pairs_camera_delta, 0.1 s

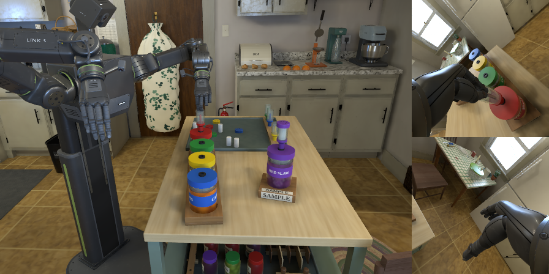R -245 -24 736, 3 92 40, 32 37 -87, 81, tips 13 -10 103, 18 89 104, 3 90 105, -11 90 102, -24 88 86. L -22 -105 1171, 5 93 37, -1 -37 93, 0, tips 13 -34 105, 19 -39 104, 5 -37 102, -9 -34 52, -18 -33 46. Base. Camera 1447, -2 -92 -39

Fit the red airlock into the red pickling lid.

R: position x=+2 y=+0 z=+0 rotation rx=-0.1 ry=-0.1 rz=+0.1 | L: position x=+0 y=+6 z=+6 rotation rx=+1.3 ry=-0.4 rz=+0.9 thumb thumb_x=+1 thumb_y=-14 thumb_z=-6 index index_x=-1 index_y=+3 index_z=-2 middle middle_x=+0 middle_y=+1 middle_z=+0 ring ring_x=+0 ring_y=+0 ring_z=-1 little little_x=+0 little_y=+0 little_z=-1 | base forward=+0 left=+0 turn_left=+0.0
